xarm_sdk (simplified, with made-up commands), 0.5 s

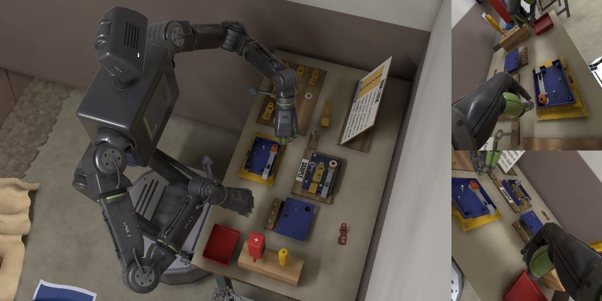R 375 -105 91, 0 -1 -100, 91 41 -1, 0, tips 21 44 80, 18 47 124, 6 44 74, -10 40 66, -22 39 60. L 422 173 75, 1 1 -100, -30 95 1, 0, tips 15 -39 125, 16 -57 126, 7 -43 71, -10 -40 63, -21 -40 57. Base. Camera 669 -725 1755, -22 42 -88, 94 33 -7
right.set_servo_cartesian([375.0, -105.2, 90.7, -179.6, 0.2, 114.1])
right.set_gripper_position(0)
right.move_thumb(21.2, 44.3, 80.5)
right.move_index(17.8, 46.6, 124.1)
right.move_middle(6.0, 43.8, 74.4)
right.move_ring(-9.9, 40.1, 66.5)
right.move_little(-22.1, 38.6, 59.6)
left.set_servo_cartesian([422.4, 172.6, 75.4, 179.6, 0.5, -162.6])
left.set_gripper_position(0)
left.move_thumb(14.8, -38.5, 125.3)
left.move_index(15.8, -57.5, 126.0)
left.move_middle(6.6, -43.5, 71.2)
left.move_ring(-9.8, -40.3, 63.0)
left.move_little(-21.3, -40.0, 56.8)
base.move(0.0, 0.0, 0.0)

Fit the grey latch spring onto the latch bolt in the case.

right.set_servo_cartesian([374.9, -105.5, 90.7, -179.6, 0.2, 114.1])
right.move_thumb(21.1, 44.5, 80.5)
right.move_index(17.6, 47.6, 125.0)
right.move_middle(6.0, 43.8, 74.3)
right.move_ring(-10.0, 40.2, 66.6)
right.move_little(-21.8, 38.8, 59.6)
left.set_servo_cartesian([406.2, 94.1, 63.2, 179.7, 0.2, -179.3])
left.move_thumb(15.2, -43.6, 124.0)
left.move_index(16.6, -52.4, 124.7)
left.move_middle(6.5, -43.4, 71.6)
left.move_ring(-9.8, -40.3, 63.4)
left.move_little(-20.9, -39.9, 57.2)
base.move(0.2, -0.1, 0.0)
